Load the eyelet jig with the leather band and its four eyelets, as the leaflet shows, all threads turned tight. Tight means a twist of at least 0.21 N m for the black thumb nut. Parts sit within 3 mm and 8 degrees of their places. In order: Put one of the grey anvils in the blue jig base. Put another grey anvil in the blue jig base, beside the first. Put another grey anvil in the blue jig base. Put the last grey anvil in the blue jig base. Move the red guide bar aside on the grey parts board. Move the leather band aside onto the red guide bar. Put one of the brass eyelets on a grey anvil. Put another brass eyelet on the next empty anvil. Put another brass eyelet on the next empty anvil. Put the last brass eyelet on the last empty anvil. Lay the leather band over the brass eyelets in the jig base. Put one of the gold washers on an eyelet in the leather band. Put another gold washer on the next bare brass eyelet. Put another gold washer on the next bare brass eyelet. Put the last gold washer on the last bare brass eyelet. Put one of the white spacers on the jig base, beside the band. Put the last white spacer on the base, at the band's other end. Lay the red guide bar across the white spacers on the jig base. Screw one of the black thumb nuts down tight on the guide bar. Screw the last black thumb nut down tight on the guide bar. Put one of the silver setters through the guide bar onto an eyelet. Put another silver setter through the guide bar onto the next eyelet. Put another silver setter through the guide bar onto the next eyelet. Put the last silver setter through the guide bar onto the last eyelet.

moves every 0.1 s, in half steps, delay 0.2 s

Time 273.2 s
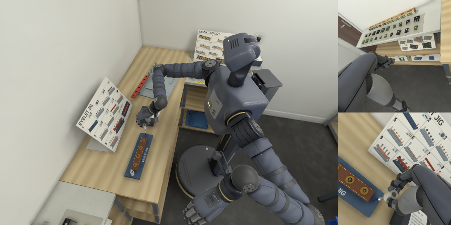C549 R467711405500600500400500506012t515532624i523558626m506559625r490543556l478542551e490668484 L531668284500600500591500542096t515512623i521394624m504394625r487393622l472396602e618663274

hold
R500514500498500503500
R501526503495500504500
R501528503
R501522503498500503500
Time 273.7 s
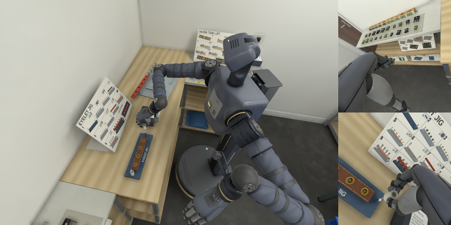C549 R467714405499600499400499506012t515532624i523558626m506559625r490543556l478542551e491670486 L531668284500600500591500542096t515512623i521394624m504394625r487393622l472396602e618663274

R500512500
R500504500
hold
hold
R501502503
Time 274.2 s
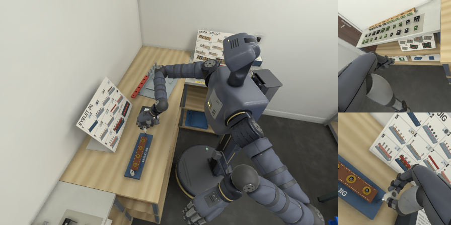C549 R467717405497600498400497506012t515532624i523558626m506559625r490543556l478542551e492672486 L531668284500600500591500542096t515512623i521394624m504394625r487393622l472396602e618663274

R501504503
R500506500
R500506500
R500508500
R500510500
